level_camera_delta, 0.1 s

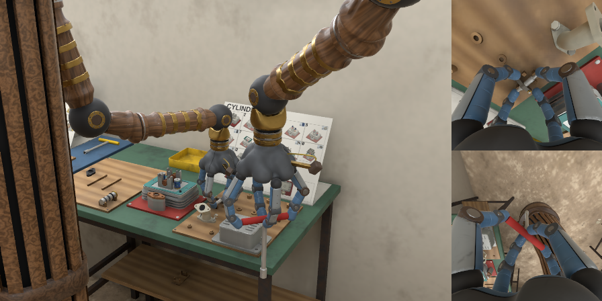R 87 568 1045, 0 100 0, -96 0 -28, 103, tips 0 -61 178, 14 0 178, 0 61 178, -13 0 178. L -20 785 1571, 0 100 0, -49 0 -87, 57, tips 0 38 178, 31 0 176, 0 -39 178, -31 0 176. Base. Camera 807, 0 36 93, 100 0 0

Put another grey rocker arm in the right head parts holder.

R500500500500500500485t501530491i466500474m501459486r533500476 L500501500500500500485t500498500i500500500m500505498r499500500 B500500500
